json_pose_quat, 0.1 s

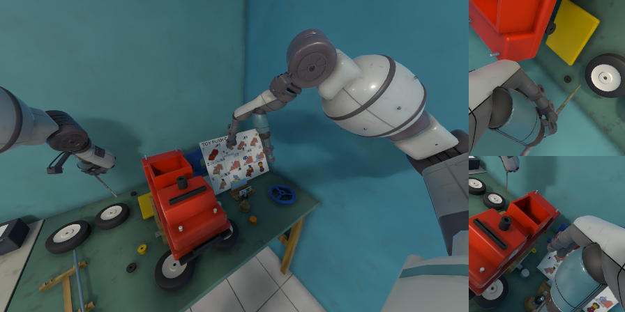R 526 -317 1224, 0 0 -100, 97 26 -1, 119, tips 21 -14 152, 30 130 154, 6 130 155. L 943 135 1085, 63 52 -57, -22 83 51, 0, tips 26 -53 152, 33 -66 153, 7 -64 154. Base. Head -34 29. Camera 207 -51 1430, 72 -49 -49, -56 -83 0
{"right": {"position": [0.526, -0.317, 1.224], "rotation": [0.001, -0.608, -0.794, 0.002], "gripper": 0.119, "thumb": [0.021, -0.014, 0.152], "index": [0.030, 0.130, 0.154], "middle": [0.006, 0.130, 0.155]}, "left": {"position": [0.943, 0.135, 1.085], "rotation": [0.360, -0.008, 0.886, 0.291], "gripper": 0.000, "thumb": [0.026, -0.053, 0.152], "index": [0.033, -0.066, 0.153], "middle": [0.007, -0.064, 0.154]}, "base": [0.000, 0.000, 0.000], "head": [-0.591, 0.511]}

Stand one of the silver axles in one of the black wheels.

{"right": {"position": [0.527, -0.317, 1.224]}, "left": {"position": [0.942, 0.136, 1.088], "rotation": [0.295, 0.025, 0.897, 0.330], "thumb": [0.025, -0.076, 0.142], "index": [0.031, -0.056, 0.149], "middle": [0.007, -0.053, 0.148]}}
